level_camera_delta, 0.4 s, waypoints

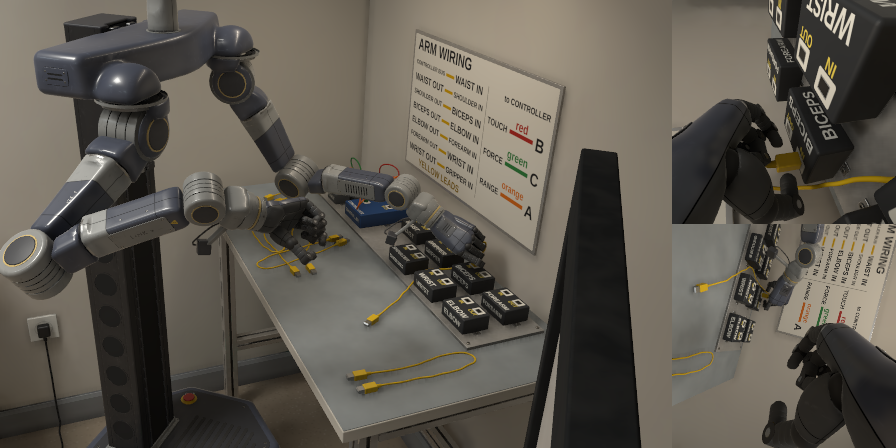R -3 585 1104, 81 53 -25, 30 0 95, 23, tips 16 20 106, 16 74 107, 7 43 74, -10 40 66, -22 39 60. L 356 779 1455, 71 66 25, -37 5 93, 18, tips 16 -24 107, 18 -70 108, 6 -44 70, -10 -40 63, -21 -38 57. Base. Camera 1637, 1 43 90, 100 -3 0

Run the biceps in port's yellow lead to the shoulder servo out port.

R499500500500500500499t500500500i500500500m500500499r500500500l500500500 L396404494493488522507t500504500i499495500m500500503r500500504l500500502 B500500500
